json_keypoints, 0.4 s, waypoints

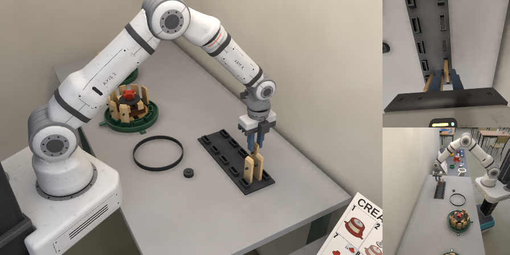R 561 -301 95, 0 0 -100, 91 -41 0, 23. Base. Camera -313 -759 896, 62 51 -60, 62 -78 -2
{"arm": {"points": [560.7, -300.4, 215.5, 540.8, -291.7, 95.5, 580.5, -309.4, 95.5]}, "base": [0.0, 0.0, 0.000]}

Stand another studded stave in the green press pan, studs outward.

{"arm": {"points": [560.9, -300.4, 215.2, 551.5, -296.3, 95.2, 570.1, -304.8, 95.2]}, "base": [0.2, 0.0, 0.000]}
